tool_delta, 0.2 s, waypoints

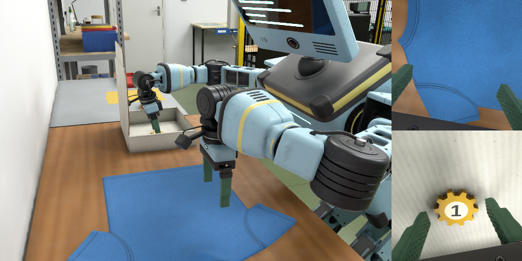R -157 534 1429, 20 98 6, -27 0 96, 72. L 47 432 771, 0 100 0, -27 0 96, 109. Base. Camera 561, 0 35 94, 100 0 0

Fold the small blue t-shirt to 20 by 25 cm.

R489498466500504500497 L514500500500503500497
